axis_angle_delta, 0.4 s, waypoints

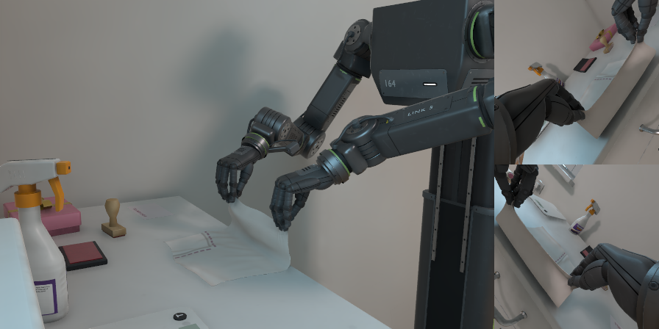R 539 -83 942, 26 8 -96, 91 31 28, 0, tips 11 32 106, 15 41 105, 3 39 106, -11 38 103, -23 40 92. L 539 110 943, 26 -10 -96, -90 35 -27, 0, tips 12 -35 105, 17 -44 106, 4 -40 106, -11 -38 103, -24 -39 92. Camera 975 776 1196, -47 -86 -19, -88 48 0

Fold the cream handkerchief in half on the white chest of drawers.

right position: 7.0 -0.3 -1.2; rotation: -0.32 0.95 0.00 17.2; thumb: 0.3 2.0 -0.7; index: 0.1 -1.0 -0.4; middle: 0.1 -0.5 -0.3; little: 0.0 0.0 0.0
left position: 7.0 -0.2 -1.2; rotation: 0.34 0.94 0.03 17.3; thumb: 0.2 -1.8 -0.7; index: 0.0 1.0 -0.4; middle: 0.1 0.6 -0.3; ring: 0.0 0.0 0.0; little: 0.0 0.0 0.0
